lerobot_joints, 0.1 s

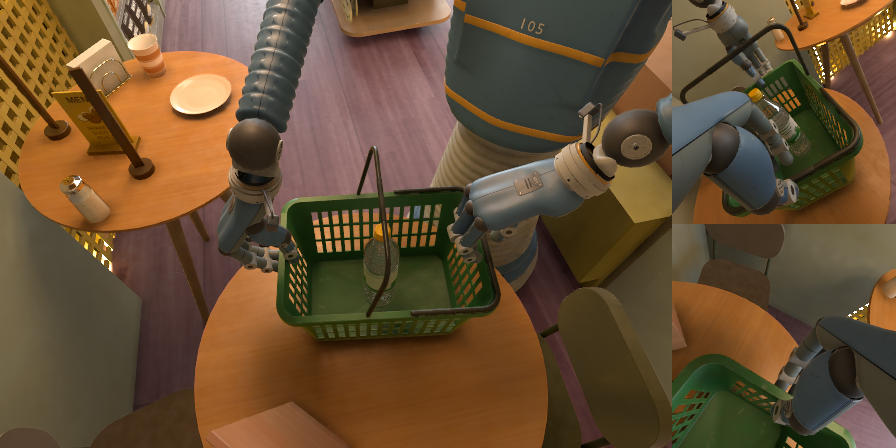R joints 104 4 36 45 -52 -64 77, 870 -160 224, -28 32 -91, 60 -68 -42, 13, tips 26 54 198, 37 92 200, 7 93 200, -22 93 194. L joints 131 36 29 120 -104 -13 40, 594 158 266, 0 0 -100, -66 76 -1, 28, tips 27 -48 198, 37 -101 200, 7 -102 200, -22 -103 194. Torso joints 380. Camera 1107 243 994, -40 -39 -83, -62 78 -7
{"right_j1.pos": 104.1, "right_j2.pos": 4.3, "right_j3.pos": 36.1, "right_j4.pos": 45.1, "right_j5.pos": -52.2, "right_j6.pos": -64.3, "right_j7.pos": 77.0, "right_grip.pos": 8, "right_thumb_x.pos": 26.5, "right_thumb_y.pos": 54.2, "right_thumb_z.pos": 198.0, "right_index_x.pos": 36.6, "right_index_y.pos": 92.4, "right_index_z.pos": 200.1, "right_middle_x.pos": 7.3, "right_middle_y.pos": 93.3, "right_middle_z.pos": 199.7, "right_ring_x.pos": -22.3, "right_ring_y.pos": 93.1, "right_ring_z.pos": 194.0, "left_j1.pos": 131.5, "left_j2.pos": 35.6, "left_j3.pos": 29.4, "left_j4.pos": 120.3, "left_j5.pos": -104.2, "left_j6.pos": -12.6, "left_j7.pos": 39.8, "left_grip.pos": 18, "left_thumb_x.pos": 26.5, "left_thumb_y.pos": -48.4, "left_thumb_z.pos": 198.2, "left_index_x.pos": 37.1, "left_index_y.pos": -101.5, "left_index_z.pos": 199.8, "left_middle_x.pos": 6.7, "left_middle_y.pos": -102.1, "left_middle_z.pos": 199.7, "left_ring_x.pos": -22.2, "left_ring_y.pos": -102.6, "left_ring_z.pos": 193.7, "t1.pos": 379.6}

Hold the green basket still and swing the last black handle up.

{"right_j1.pos": 104.1, "right_j2.pos": 4.2, "right_j3.pos": 36.1, "right_j4.pos": 45.0, "right_j5.pos": -52.2, "right_j6.pos": -64.4, "right_j7.pos": 77.2, "right_grip.pos": 0, "right_thumb_x.pos": 26.7, "right_thumb_y.pos": 57.5, "right_thumb_z.pos": 197.0, "right_index_x.pos": 36.5, "right_index_y.pos": 89.4, "right_index_z.pos": 199.1, "right_middle_x.pos": 7.4, "right_middle_y.pos": 92.0, "right_middle_z.pos": 199.2, "right_ring_x.pos": -22.1, "right_ring_y.pos": 91.1, "right_ring_z.pos": 193.6, "left_j1.pos": 130.1, "left_j2.pos": 36.3, "left_j3.pos": 30.2, "left_j4.pos": 120.1, "left_j5.pos": -106.3, "left_j6.pos": -13.3, "left_j7.pos": 40.9, "left_grip.pos": 18, "left_thumb_x.pos": 26.3, "left_thumb_y.pos": -47.9, "left_thumb_z.pos": 198.2, "left_index_x.pos": 37.1, "left_index_y.pos": -102.4, "left_index_z.pos": 200.4, "left_middle_x.pos": 6.7, "left_middle_y.pos": -101.4, "left_middle_z.pos": 199.7, "left_ring_x.pos": -22.2, "left_ring_y.pos": -102.7, "left_ring_z.pos": 193.7, "t1.pos": 380.0}
